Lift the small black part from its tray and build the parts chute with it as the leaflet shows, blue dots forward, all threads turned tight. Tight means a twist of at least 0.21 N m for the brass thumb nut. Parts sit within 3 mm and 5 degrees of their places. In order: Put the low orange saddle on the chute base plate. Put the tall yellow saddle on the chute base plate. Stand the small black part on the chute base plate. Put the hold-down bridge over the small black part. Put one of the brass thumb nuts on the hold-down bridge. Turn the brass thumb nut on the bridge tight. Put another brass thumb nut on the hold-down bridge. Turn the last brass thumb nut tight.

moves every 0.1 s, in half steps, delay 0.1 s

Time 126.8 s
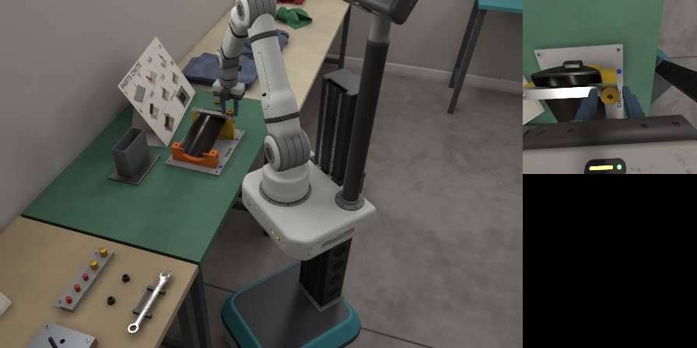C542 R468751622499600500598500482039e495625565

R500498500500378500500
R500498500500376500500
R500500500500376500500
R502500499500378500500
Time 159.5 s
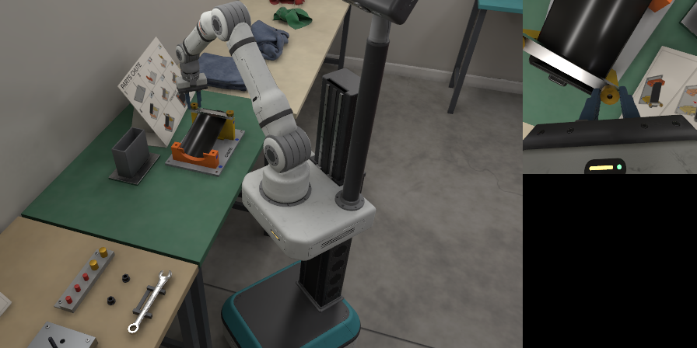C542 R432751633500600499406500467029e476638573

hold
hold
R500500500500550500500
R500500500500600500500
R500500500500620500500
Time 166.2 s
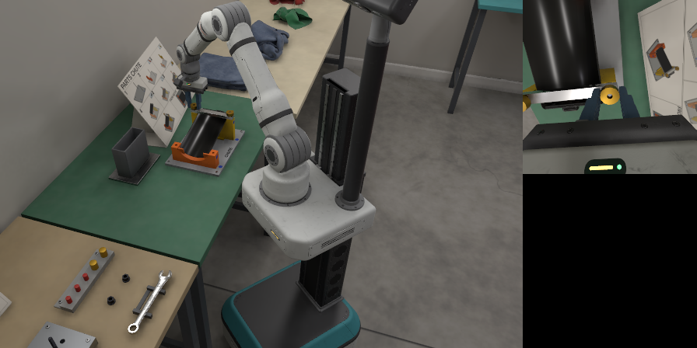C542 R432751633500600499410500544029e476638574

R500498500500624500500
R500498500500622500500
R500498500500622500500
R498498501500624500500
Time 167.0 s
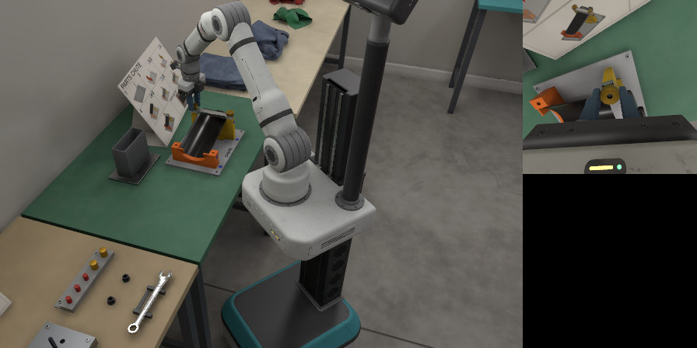C542 R432752633500600499563501577029e476638573

R498498501500624500500
R499498503500624500500
R499498503500622500500
R501498502500622500500
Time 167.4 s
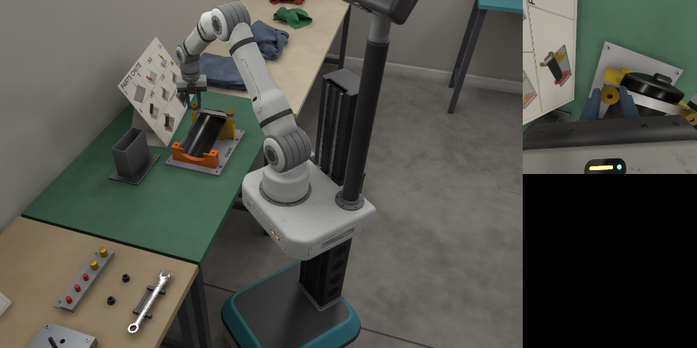C542 R432752633500600499600500499029e476638573

R501498502500624500500
R501498502500624500500
R501498502500624500500
R501498502500624500500
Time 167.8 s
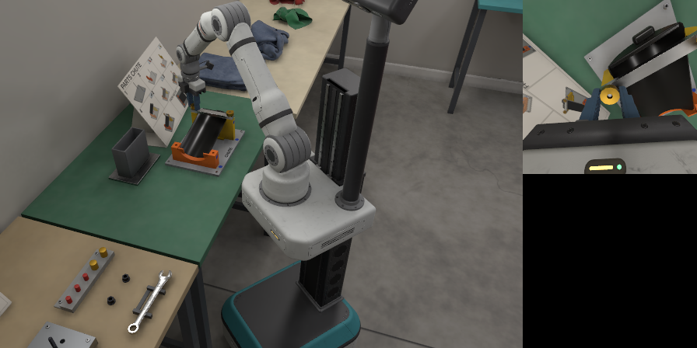C542 R432752633500600499552499415029e476639574

R501498502500624500500
R501498502500614500510
R503498501500572500500
R502498499500528500500
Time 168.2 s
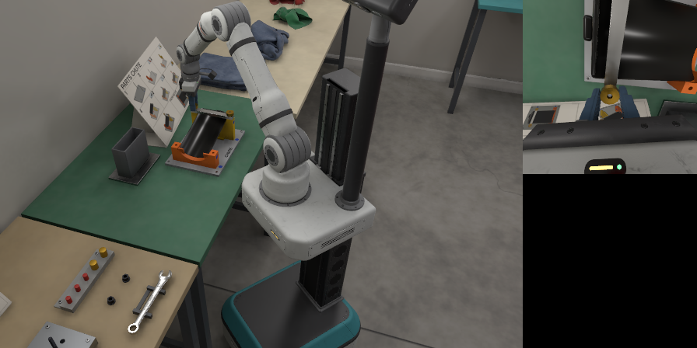C542 R432752633499600499478499402029e476639574

hold
R499502498499492498500
R500502500500450500500
R500500500500404500500
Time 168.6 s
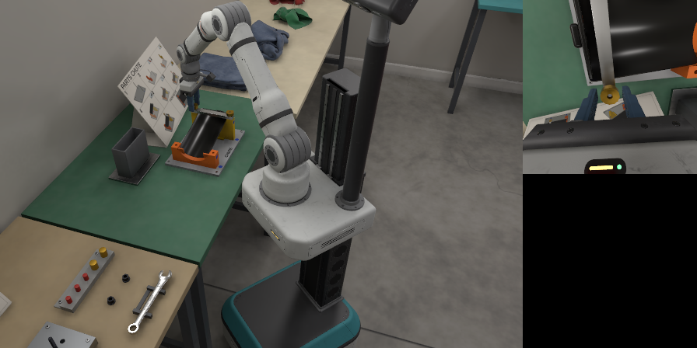C542 R432752633500600499472499404039e476639574

R500498500500382500500
R500500500500378500500
R500500500500376500500
R500500500500376500500
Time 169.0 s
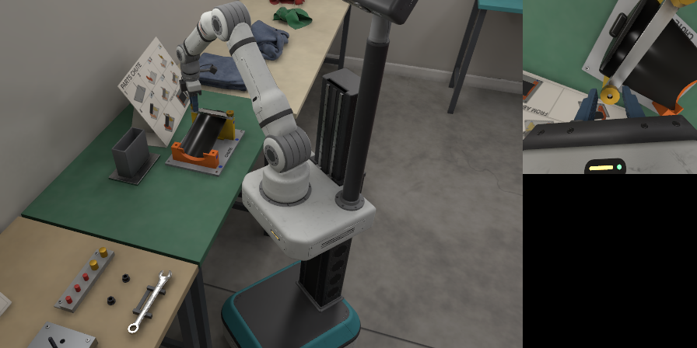C542 R432752633500600499544499410039e476638574

R500498500500376500500
R500500500500378500500
R500500500500378500500
R500500500500378500500
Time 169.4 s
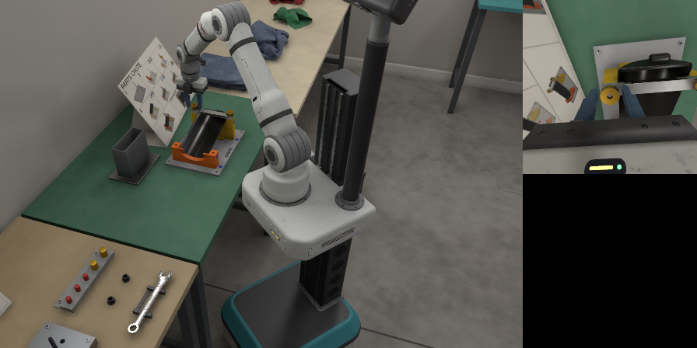C542 R432752633500600499599500489039e476638573

R500500500500376500500
R500500500500376500500
R500500500500378500500
R500500500500378500500
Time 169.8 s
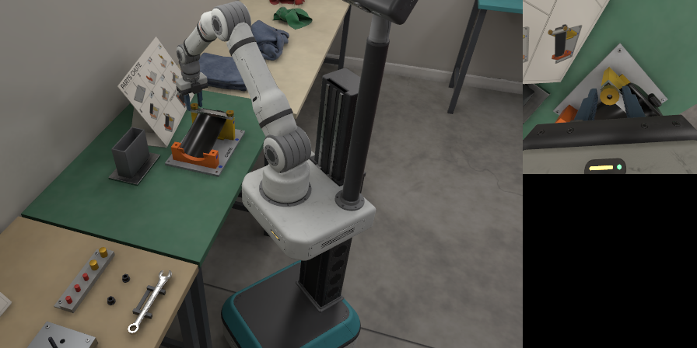C542 R432752633500600499570501571039e476638574

R500500500500376500500
R500498500500376500500
R500498500500378500500
R500500500500378500500
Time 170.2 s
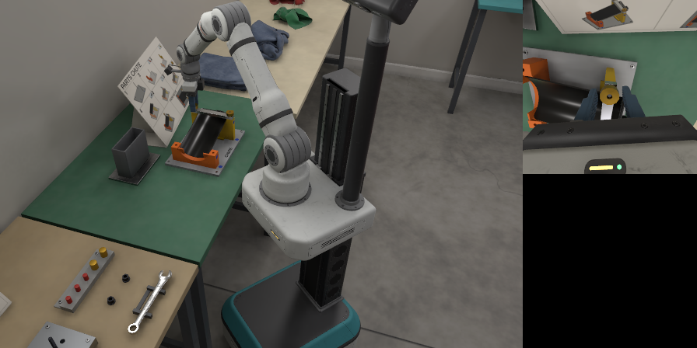C542 R432752633500600499488501599039e476638574

R500500500500376500500
R500500500500376500500
R500500500500378500500
R500500500500378500500
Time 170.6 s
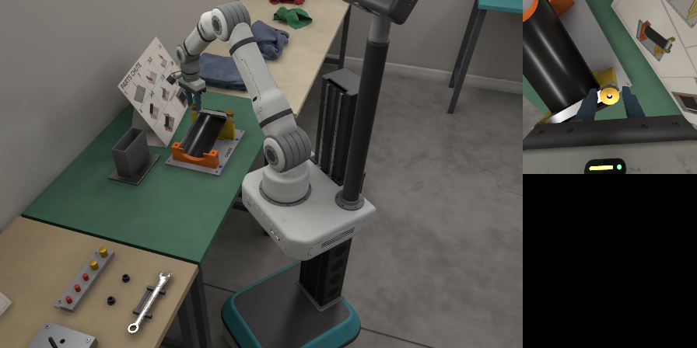C542 R432752633500600499415501552039e476639574

R500500500501378502500
R499498498501384502461
R500498500500426500500
R500500500500472500500
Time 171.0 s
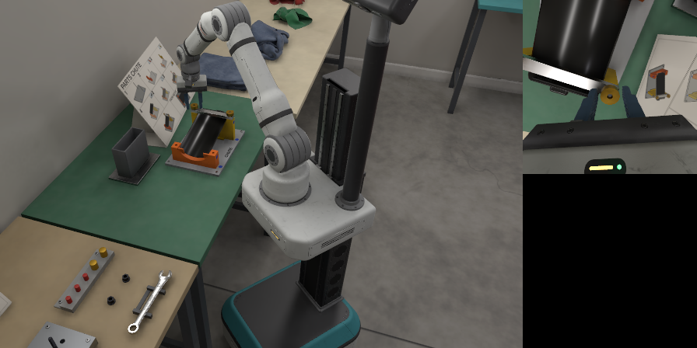C542 R432751633500600499404499472039e476638573

hold
hold
hold
hold
hold
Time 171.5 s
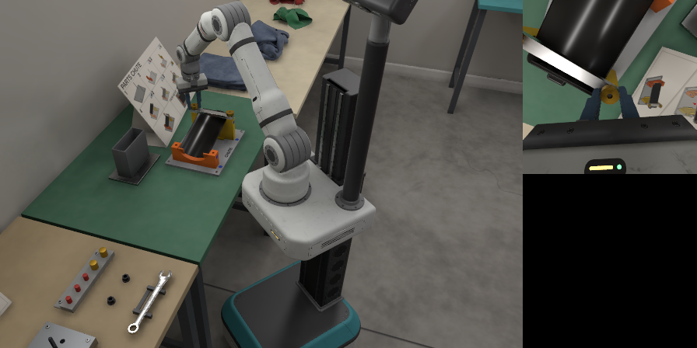C542 R432752633500600499406499467028e476638574

R500500500500550500500
R500500500500600500500
R500500500500620500500
R500500500500622500500
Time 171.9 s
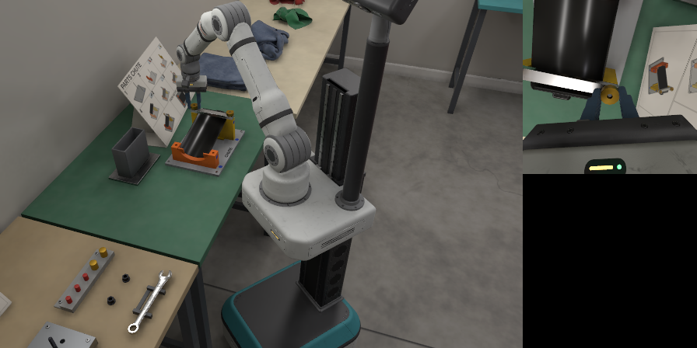C542 R432752633500600499403500523027e476638573

R500500500500624500500
R500500500500624500500
R500500500500622500500
R500500500500622500500
